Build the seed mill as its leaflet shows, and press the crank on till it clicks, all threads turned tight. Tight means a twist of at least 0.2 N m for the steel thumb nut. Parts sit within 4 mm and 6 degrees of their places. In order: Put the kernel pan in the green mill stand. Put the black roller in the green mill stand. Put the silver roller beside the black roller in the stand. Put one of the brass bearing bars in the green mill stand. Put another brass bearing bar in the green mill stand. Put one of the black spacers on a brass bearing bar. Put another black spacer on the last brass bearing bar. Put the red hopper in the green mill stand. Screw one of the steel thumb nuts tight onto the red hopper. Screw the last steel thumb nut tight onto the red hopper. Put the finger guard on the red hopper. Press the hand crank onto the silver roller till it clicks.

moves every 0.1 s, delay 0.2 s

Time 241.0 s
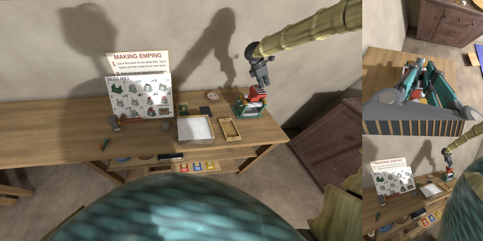C550 R631606411563578498497500400013e615497312

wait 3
R499500499499500499500
R498500499
R498501500500500498500
R498502499
R498503499499500499500
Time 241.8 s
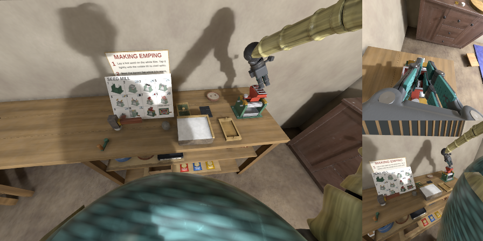C550 R630606411564577497497499400013e615497313

R499504499
R499504500
R499505499
R500505500
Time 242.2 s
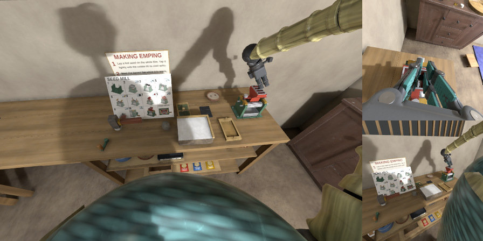C550 R630607411565576497497499400013e613498314

R500505500
hold
hold
R500503500
